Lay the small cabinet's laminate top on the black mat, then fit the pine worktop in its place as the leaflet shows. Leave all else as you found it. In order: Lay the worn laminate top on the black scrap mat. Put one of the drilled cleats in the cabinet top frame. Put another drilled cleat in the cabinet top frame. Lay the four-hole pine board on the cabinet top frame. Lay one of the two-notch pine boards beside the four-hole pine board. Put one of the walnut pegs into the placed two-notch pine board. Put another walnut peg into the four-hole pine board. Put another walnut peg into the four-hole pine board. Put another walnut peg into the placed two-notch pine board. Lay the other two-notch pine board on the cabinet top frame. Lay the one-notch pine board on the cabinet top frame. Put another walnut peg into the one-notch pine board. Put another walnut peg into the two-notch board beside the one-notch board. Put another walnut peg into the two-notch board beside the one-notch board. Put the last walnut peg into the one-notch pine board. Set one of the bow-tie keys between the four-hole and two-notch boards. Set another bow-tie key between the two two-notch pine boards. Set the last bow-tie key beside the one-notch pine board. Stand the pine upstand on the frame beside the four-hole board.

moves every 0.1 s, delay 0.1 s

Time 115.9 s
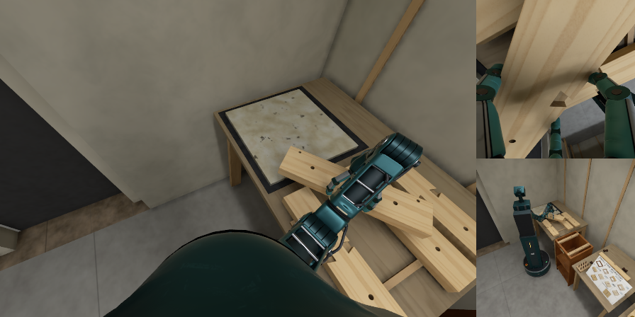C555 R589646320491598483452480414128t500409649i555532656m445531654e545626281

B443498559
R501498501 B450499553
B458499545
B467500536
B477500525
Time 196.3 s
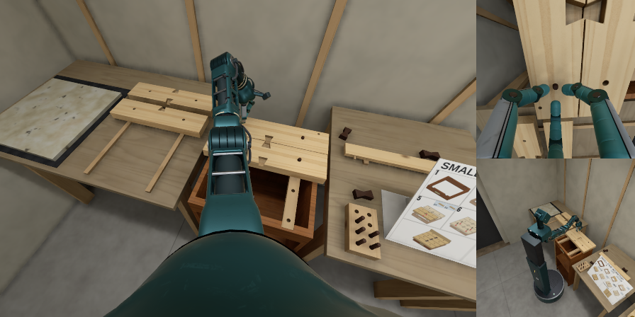C555 R504638398500600498422499437025t500479652i518511652m482511652e495594323

R542491471499510500500
R544499469498510500500
R544501468498510500500
R544503468499510500500
R543504468499509500500
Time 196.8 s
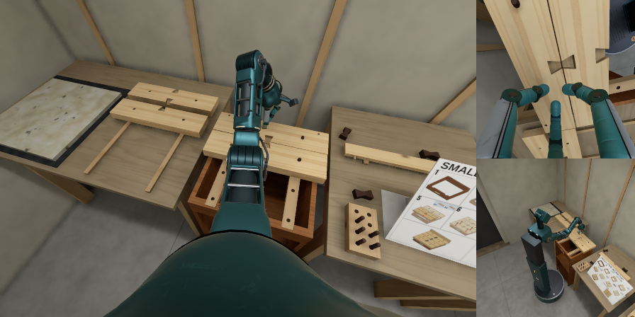C555 R526632383500600498412499453026t500479652i519511652m482511652e506605318

R543504468499509500500
R543504468500509500500
R543505467500508500500
R543504467500508500500
R542504467500509499500
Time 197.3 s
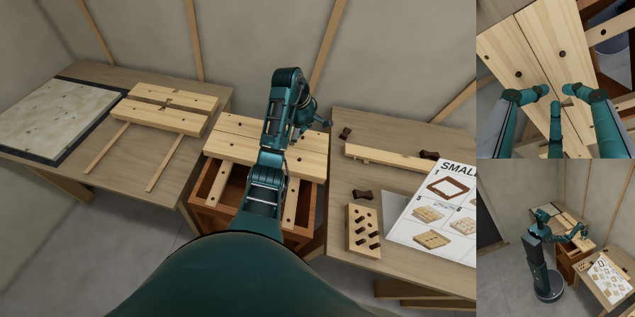C555 R550634366499600499405498468026t500479652i519511652m482511652e519615309

R541504468500509499500
R539504470500508499500
R535503473500507499500
R525503480500505500500
R516502487500503500500
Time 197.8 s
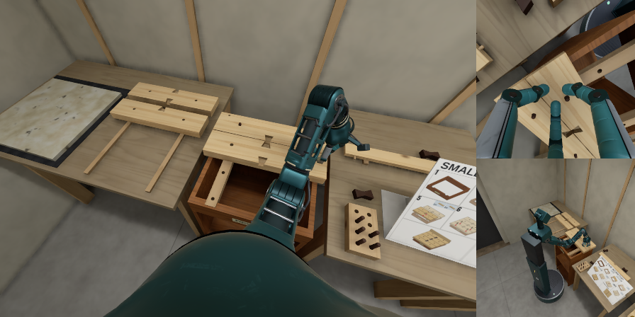C555 R571636349500600500401500483026t500479652i519511652m482511652e530620301

R509501493
R505500496500501499500
hold
hold
hold
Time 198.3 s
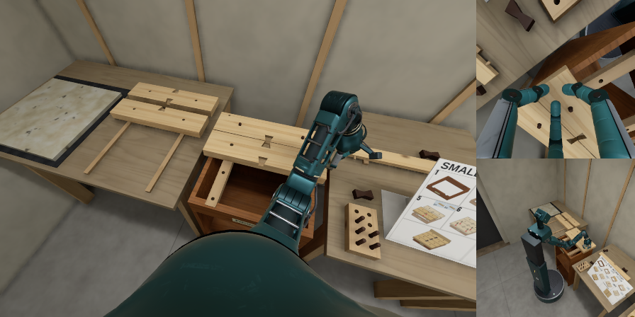C555 R577637345500600500401500487026t500479652i519511652m482511652e533620298

B496500498
B483500493
B467500487
B457501483
B456501482
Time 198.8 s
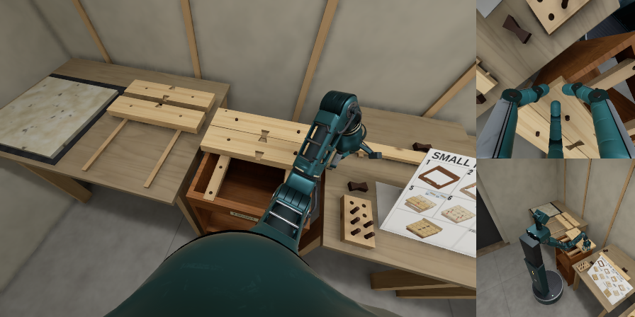C555 R576637344500600499401500487026t500479652i519511652m482511652e532620299

B465500486
B480500493
hold
hold
hold
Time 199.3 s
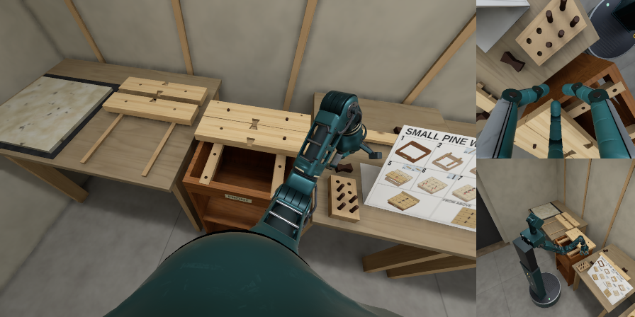C555 R577637345500600500401500487026t500479652i519511652m482511652e533620298

hold
hold
hold
hold
R501501501
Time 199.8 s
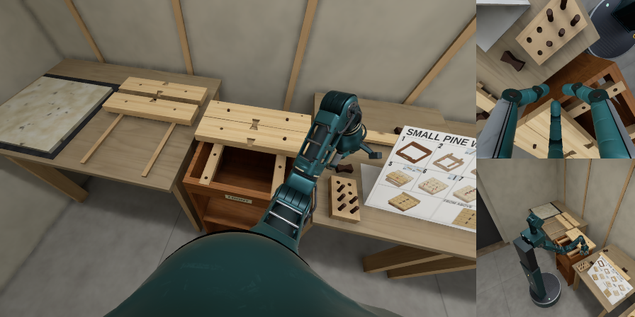C555 R576636345500600500401500487026t500479652i519511652m482511652e532620299

R507504493500504500500
R515507485500508500500
R523510478500511500500
R527513475500514500500
R525515476500513500500
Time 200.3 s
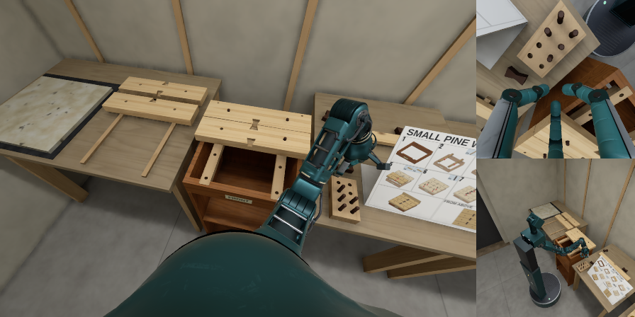C555 R584640338500600500400500500026t500479652i519511652m482511652e535622296

R520513481500511500500
R512510488500508500500
R506508494500505500500
R502505497
R501503499500501499500
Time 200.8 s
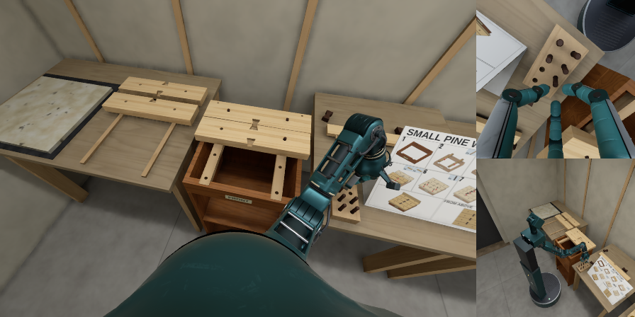C555 R592646330499600500401499516026t500479652i519511652m482511652e539623290

R500502500500501499500
hold
hold
hold
R500507501
R500515501
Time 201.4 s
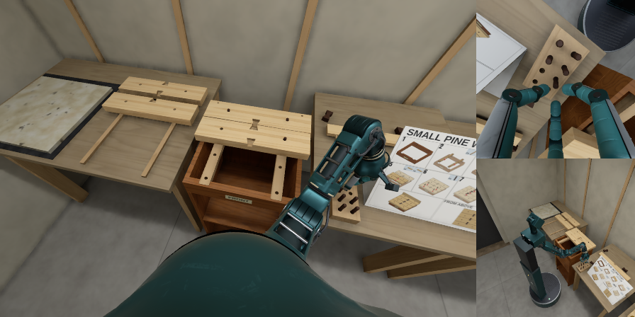C555 R592647330500600500401500517026t500479652i519511652m482511652e538624290

R499518500
R499517500
R500514500
R500510500
R500506500
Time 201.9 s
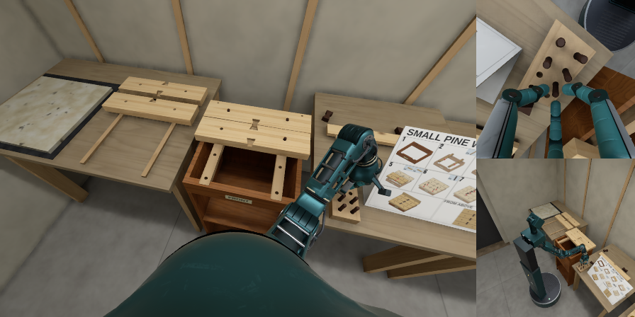C555 R592655330500600500401500517026t500479652i519511652m482511652e536627288

hold
hold
Rt500503500i498499500m502499500
Rt500505500i496498500m504498500
Rt500505500m504498500
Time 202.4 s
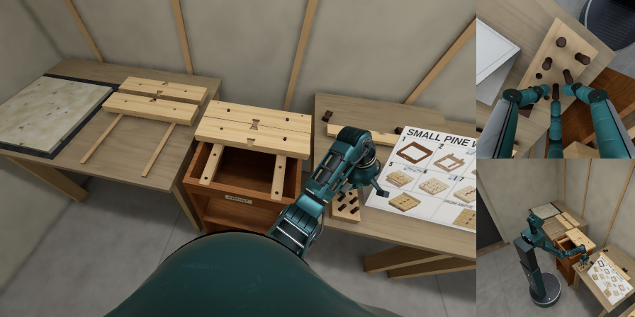C555 R592657330500600500401500517024t500481652i518510652m482510652e536627287

Rt500505500i496498500m504498500
Rt500505500i496498500m504498500
Rt500505500i496498500m504498500
Rt500505500i496498500m504497500
Rt500505500i496497500m505497500
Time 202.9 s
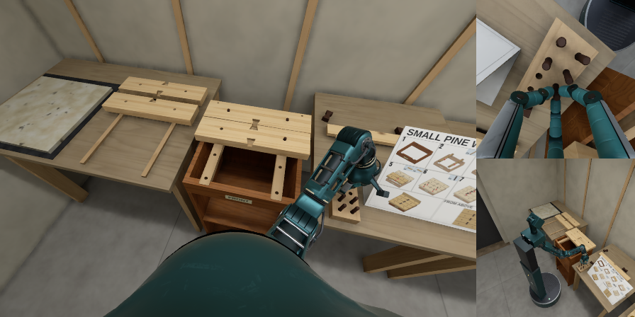C555 R592657330500600500401500517010t500488653i512507653m488507653e536627287

Rt500505497i493496496m507496496
Rt500514491i481489487m518489487
Rt500522485i472484477m528484477
Rt500523485i471483476m529483476
hold
